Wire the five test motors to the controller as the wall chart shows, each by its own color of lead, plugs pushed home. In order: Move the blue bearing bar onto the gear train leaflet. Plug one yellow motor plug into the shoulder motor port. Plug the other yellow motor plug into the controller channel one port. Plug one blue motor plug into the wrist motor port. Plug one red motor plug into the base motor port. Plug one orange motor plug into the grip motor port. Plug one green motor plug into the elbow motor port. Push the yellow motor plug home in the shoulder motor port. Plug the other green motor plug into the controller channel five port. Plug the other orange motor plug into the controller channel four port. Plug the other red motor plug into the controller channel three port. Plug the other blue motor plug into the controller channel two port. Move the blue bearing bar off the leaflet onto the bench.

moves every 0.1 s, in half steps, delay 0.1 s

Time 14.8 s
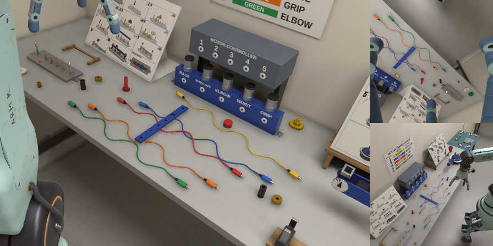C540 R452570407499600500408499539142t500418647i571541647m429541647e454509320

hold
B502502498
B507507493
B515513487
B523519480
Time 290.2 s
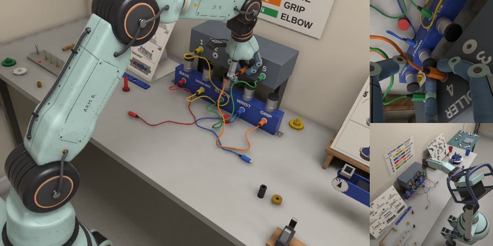C540 R555638482520594529556465575036t500461647i517509644m483509644e476567408

Ri501501502m499501502
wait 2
R498500496498502502500
R495498493496502502500
R493496491494502503500
R489494489493502505500
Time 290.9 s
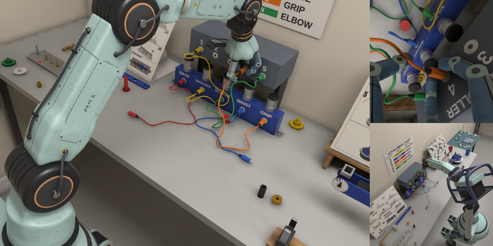C540 R555637482519594527557467575038t500461647i518510647m482510646e476567408

R488494487493502505500
R491496489495502505500
R493498493497502504500
hold
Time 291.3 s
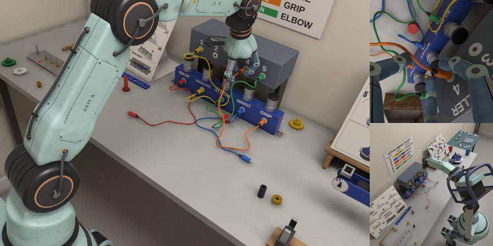C540 R552636479517596522559472576038t500461647i518510647m482510646e475567408

hold
Ri498499500m502499500
Ri493496501m507496501
Ri493496501m507496501
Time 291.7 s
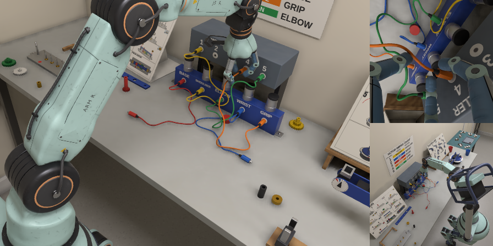C540 R552636479516596522560473576037t500461647i517510647m482510647e476567408

Ri492496500m508496500
Ri493496499m507496499
Ri493496498m506497499
Ri491495497m508496498
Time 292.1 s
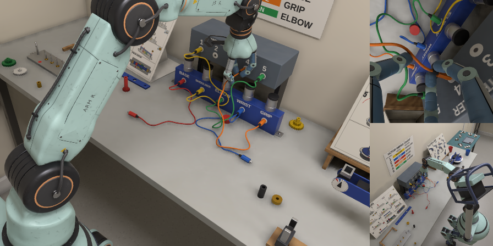C540 R552636479516596522560473576026t500461647i510506648m490505648e476567408

Ri488494495m511496496
Ri486494493m514496494
Ri485494491m516496492
Ri485495492m516498492
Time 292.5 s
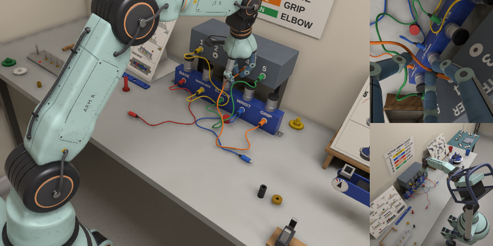C540 R552636479516596522560473576024t500460647i509504648m491504648e476567408

Ri485497492m516499492
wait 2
R502500502
R507500505
R511502511
